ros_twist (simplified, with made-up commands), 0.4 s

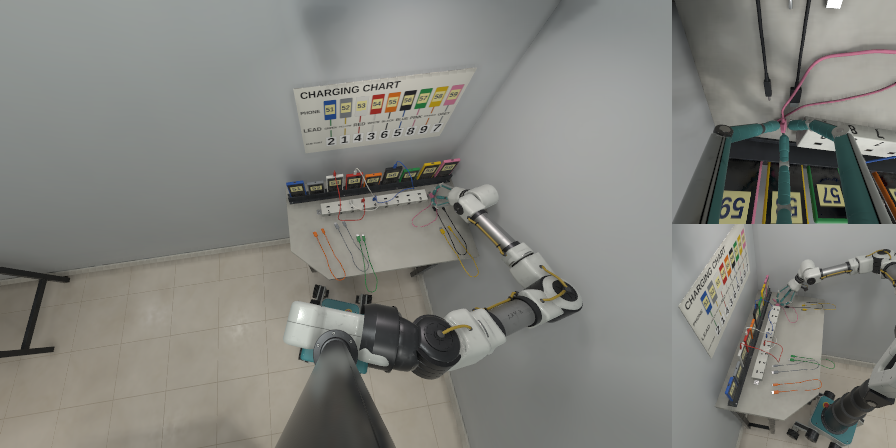R 657 -342 36, 42 27 -87, -12 96 25, 16, tips 0 -14 200, 13 7 199, -12 7 200. Base. Camera 37 0 1080, 35 8 -93, 20 -98 -1

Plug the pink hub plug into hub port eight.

twist: {linear: {x: 0.002, y: 0.000, z: 0.005}, angular: {x: -0.05, y: 0.08, z: 0.00}}
gripper: {position: 0.015}
thumb: {thumb_x: 0.000, thumb_y: 0.000, thumb_z: 0.000}
index: {index_x: 0.000, index_y: 0.000, index_z: 0.000}
middle: {middle_x: 0.000, middle_y: 0.000, middle_z: 0.000}
cmd_vel: {linear: {x: 0.000, y: 0.000}, angular: {z: 0.000}}
